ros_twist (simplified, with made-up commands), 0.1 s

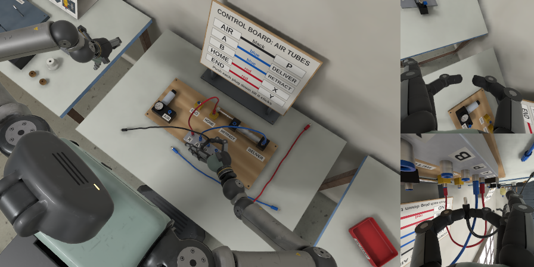R 438 -36 110, 48 81 -34, -86 51 0, 6, tips 0 -13 129, 23 79 145, 0 10 130, -23 85 143. L 477 466 242, 50 28 -82, 83 -44 36, 17, tips 0 18 129, 23 -95 135, 0 -16 131, -23 -95 135. Base. Camera 177 -206 1182, 23 19 -95, 60 -80 -1

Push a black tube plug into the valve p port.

right_twist: {linear: {x: -0.003, y: 0.000, z: -0.023}, angular: {x: 0.00, y: 0.00, z: 0.00}}
right_gripper: {position: 0.000}
right_thumb: {thumb_x: 0.000, thumb_y: 0.000, thumb_z: 0.000}
right_index: {index_x: 0.000, index_y: 0.000, index_z: 0.000}
right_middle: {middle_x: 0.000, middle_y: 0.000, middle_z: 0.000}
right_ring: {ring_x: 0.000, ring_y: 0.000, ring_z: 0.000}
left_twist: {linear: {x: -0.005, y: 0.000, z: 0.002}, angular: {x: 0.00, y: 0.00, z: 0.00}}
left_gripper: {position: 0.017}
left_thumb: {thumb_x: 0.000, thumb_y: 0.000, thumb_z: 0.000}
left_index: {index_x: 0.000, index_y: 0.000, index_z: 0.000}
left_middle: {middle_x: 0.000, middle_y: 0.000, middle_z: 0.000}
left_ring: {ring_x: 0.000, ring_y: 0.000, ring_z: 0.000}
cmd_vel: {linear: {x: 0.000, y: 0.000}, angular: {z: 0.00}}
